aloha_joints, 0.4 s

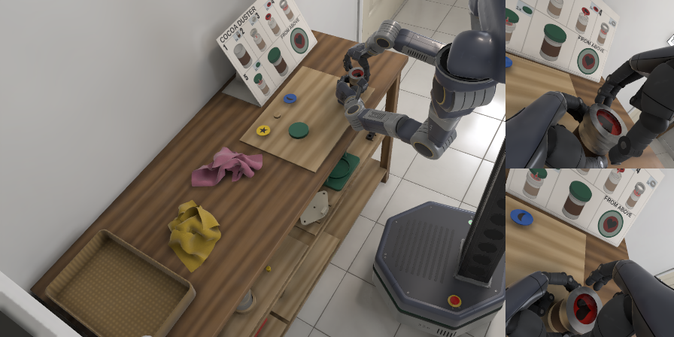R joints 69 -9 -66 107 -24 -70 26, 435 -238 903, -1 1 -100, 86 -50 -1, 73, tips 15 1 124, 24 89 126, 6 90 126, -10 41 59, -22 41 53. L joints -59 23 39 44 86 -34 -37, 433 -233 860, -21 -92 -35, -98 22 0, 49, tips 16 -15 124, 24 -79 125, 7 -80 126, -10 -42 56, -22 -41 51. Torso joints 701. Base. Camera 76 1043 2053, 36 -52 -77, -90 -41 -15
[-1.028, 0.395, 0.680, 0.768, 1.505, -0.588, -0.654, 0.51, 0.016, -0.015, 0.124, 0.024, -0.079, 0.125, 0.007, -0.080, 0.126, -0.010, -0.042, 0.056, -0.022, -0.041, 0.051, 1.199, -0.156, -1.144, 1.861, -0.414, -1.218, 0.455, 0.76, 0.015, 0.001, 0.124, 0.024, 0.089, 0.126, 0.006, 0.090, 0.126, -0.010, 0.041, 0.059, -0.022, 0.041, 0.053, 0.701, 0.000, 0.000, 0.000]

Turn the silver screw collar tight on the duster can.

[-1.027, 0.396, 0.680, 0.768, 1.504, -0.589, -0.653, 0.35, 0.019, -0.045, 0.117, 0.023, -0.061, 0.122, 0.006, -0.063, 0.121, -0.010, -0.042, 0.056, -0.021, -0.041, 0.051, 1.120, -0.054, -0.826, 1.841, 0.277, -1.249, -0.530, 0.77, 0.015, 0.002, 0.124, 0.024, 0.091, 0.126, 0.006, 0.091, 0.126, -0.010, 0.040, 0.064, -0.022, 0.040, 0.058, 0.701, 0.000, 0.000, 0.000]
